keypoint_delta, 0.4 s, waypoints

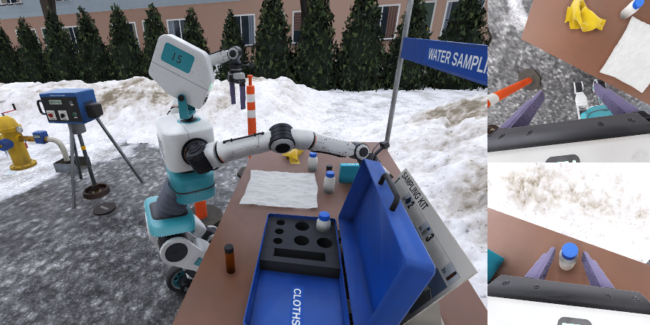R 580 601 979, 71 71 3, 3 0 -100, 69. L -48 352 1528, 0 100 0, 39 0 -92, 128. Base. Camera 667, -2 42 91, 100 5 0

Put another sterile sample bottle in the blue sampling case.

R500500500500500492500500507 L500500500 B500500500
